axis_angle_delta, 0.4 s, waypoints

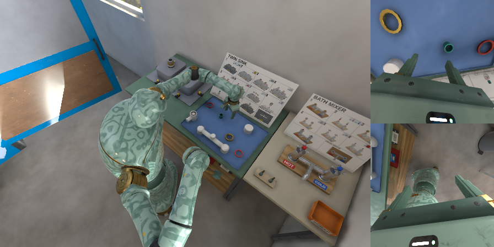R 366 -189 292, 0 0 -100, 0 -100 0, 110. L 571 336 97, 0 1 -100, -45 89 1, 69. Base. Camera 367 -426 1067, -8 56 -83, 100 10 -3

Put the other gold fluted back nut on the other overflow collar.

right position: 0.0 0.0 0.0
left position: 0.8 -13.9 -4.3; rotation: -0.50 -0.13 -0.86 0.7
base: 0.0 0.0 0.0
